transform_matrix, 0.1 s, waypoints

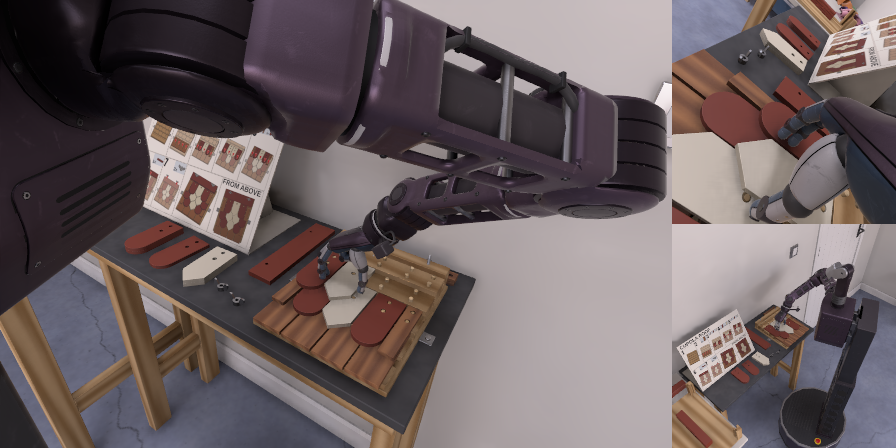R 376 -223 57, -4 2 -100, 38 92 1, 62, tips 12 2 104, 20 75 105, 5 77 105, -8 35 47, -18 35 43. Base. Camera -153 -272 475, 86 11 -50, 16 -98 6
matrix: -0.923 0.382 -0.038 0.376 0.381 0.924 0.023 -0.223 0.044 0.007 -0.999 0.057; gripper: 0.062; thumb: 0.012 0.002 0.104; index: 0.020 0.075 0.105; middle: 0.005 0.077 0.105; ring: -0.008 0.035 0.047; little: -0.018 0.035 0.043
base: 0.000 0.000 0.000

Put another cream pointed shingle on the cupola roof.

matrix: -0.923 0.382 -0.040 0.377 0.381 0.924 0.020 -0.222 0.045 0.003 -0.999 0.065; middle: 0.005 0.076 0.105; ring: -0.009 0.036 0.047
